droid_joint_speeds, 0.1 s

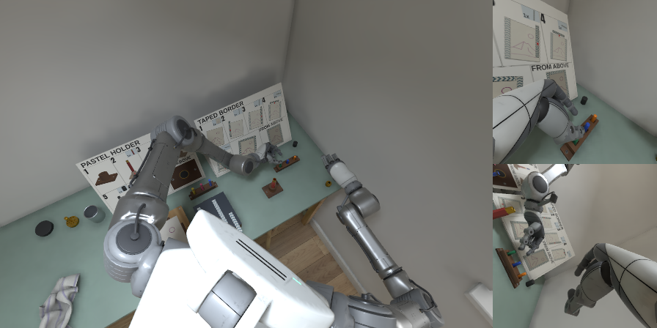R joints 13 43 -38 102 26 1 -16, 660 -196 172, 77 25 -58, 24 74 63, 16, tips 16 28 122, 17 74 124, 7 47 80, -11 44 71. L joints 71 29 -127 73 -38 -35 -145, 686 0 68, 19 -74 -64, -97 -25 0, 13, tips 15 -30 135, 16 -71 135, 7 -47 80, -11 -44 71. Torso joints 822. Base. Camera 57 -23 1139, 46 13 -88, 28 -96 0

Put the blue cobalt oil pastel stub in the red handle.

[0.00, 0.00, 0.00, 0.00, 0.00, 0.00, 0.00, 0.84, 0.000, 0.000, 0.000, 0.000, 0.000, 0.000, 0.000, 0.000, 0.000, 0.000, 0.000, 0.000, -0.10, -0.20, 0.03, -0.30, 0.00, 0.08, 0.04, 0.88, 0.000, 0.000, 0.000, 0.000, 0.000, 0.000, 0.000, 0.000, 0.000, 0.000, 0.000, 0.000, 0.000, 0.000, 0.000, 0.00]
